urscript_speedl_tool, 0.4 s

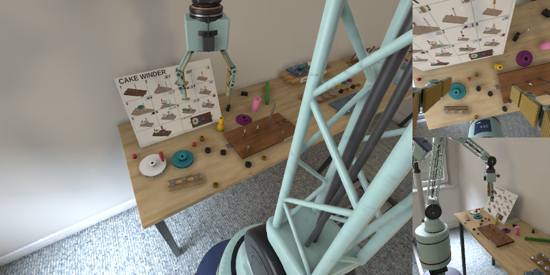R 0 363 566, 0 100 0, 99 0 11, 146. Base. Camera 608, 0 73 68, 100 0 0

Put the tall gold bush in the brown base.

speedl(in_tool([-0.018, -0.023, 0.199, 0.00, -0.01, 0.66]), a=5)
rq_move(143)
set_base([0.000, 0.000, 0.000])
